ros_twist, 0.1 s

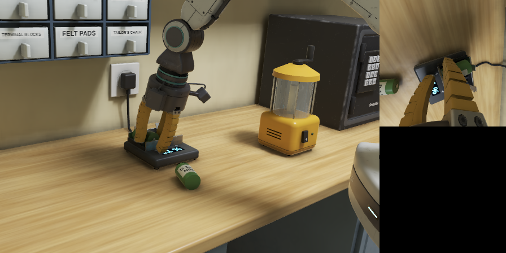R 537 -215 39, 23 -10 -97, 68 -70 23, 36. Camera 401 663 371, 6 -95 -31, -99 -9 6

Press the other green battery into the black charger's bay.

twist: {linear: {x: 0.000, y: 0.000, z: 0.000}, angular: {x: 0.00, y: 0.00, z: 0.00}}
gripper: {position: 0.001}
